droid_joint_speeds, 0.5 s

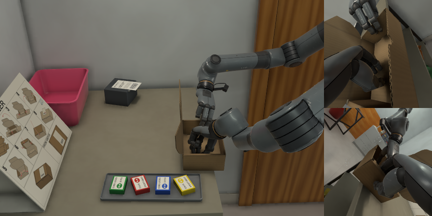R joints 30 32 -34 86 98 -67 -90, 537 -26 821, 16 42 -89, -34 87 35, 4, tips 17 41 120, 25 61 123, 6 61 123, -13 42 58. L joints 53 65 -97 113 -1 -34 62, 518 123 801, 27 16 -95, -67 74 -6, 20, tips 17 -28 123, 25 -64 125, 6 -64 125, -13 -40 67. Torso joints 672. Base. Camera 315 1142 1577, 27 -82 -50, -95 -30 -3

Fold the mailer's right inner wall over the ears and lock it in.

[0.05, 0.11, -0.26, 0.32, -0.55, 0.19, 0.56, 1.00, 0.000, 0.010, -0.005, 0.000, -0.005, -0.003, 0.000, -0.005, -0.003, 0.000, 0.002, -0.002, 0.00, 0.00, 0.00, -0.01, 0.01, 0.00, 0.00, 0.78, 0.000, 0.000, 0.000, 0.000, 0.000, 0.000, 0.000, 0.000, 0.000, 0.000, 0.000, 0.000, 0.000, 0.000, 0.000, -0.002]
